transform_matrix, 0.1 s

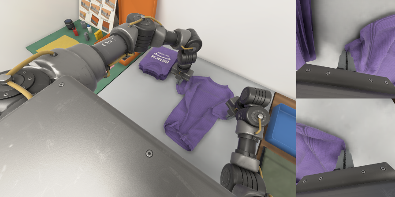R 569 -141 19, 6 -4 -100, -57 -82 0, 3. L 620 183 14, 5 0 -100, 0 -100 0, 3. Base. Camera 104 40 649, 42 31 -86, 59 -81 0
right matrix: 0.817 -0.572 0.065 0.569 -0.571 -0.820 -0.041 -0.141 0.076 -0.004 -0.997 0.019; gripper: 0.003
left matrix: 0.999 -0.002 0.050 0.620 -0.002 -1.000 -0.005 0.183 0.050 0.005 -0.999 0.014; gripper: 0.003
base: 0.000 0.000 0.000

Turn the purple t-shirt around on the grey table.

right matrix: 0.831 -0.539 0.137 0.574 -0.535 -0.842 -0.067 -0.137 0.152 -0.018 -0.988 0.041; gripper: 0.002
left matrix: 0.999 -0.003 0.049 0.620 -0.002 -1.000 -0.003 0.184 0.049 0.003 -0.999 0.012; gripper: 0.001
